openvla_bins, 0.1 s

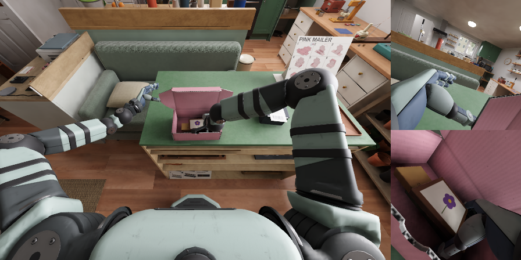R 54 -19 698, 0 52 86, -10 -85 51, 81, tips 13 -9 103, 17 84 105, 3 89 105, -11 90 102. L -178 -185 642, 89 -21 39, 36 86 -35, 81, tips 12 10 103, 18 -89 104, 3 -90 105, -11 -90 102. Base. Head 0 57. Camera 1440, 0 -54 -84

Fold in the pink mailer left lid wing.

128 128 128 128 128 128 216 128 128 128 128 128 128 128 128 128 128 128 128 129 136 126 128 128 128 255 128 128 128 128 128 128 128 128 128 128 128 128 128 128 128 128 128
